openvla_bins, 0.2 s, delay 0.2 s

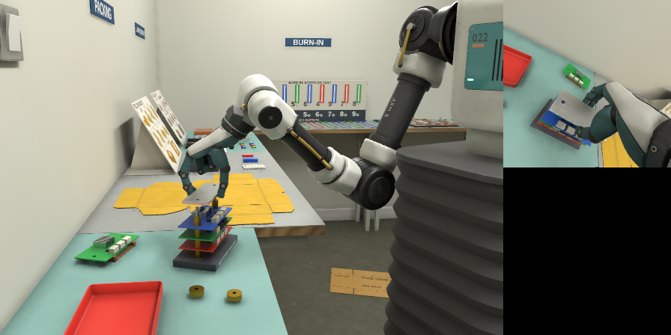R -96 47 900, -2 97 23, -97 -7 22, 46, tips 15 14 124, 24 75 125, 7 76 125, -10 43 55, -22 42 51. Base. Camera 1190, 0 -97 -22

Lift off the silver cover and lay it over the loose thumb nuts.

132 132 111 128 102 122 83 128 128 128 128 128 128 128 128 128 128 128 128 128 128 128 128 128 128
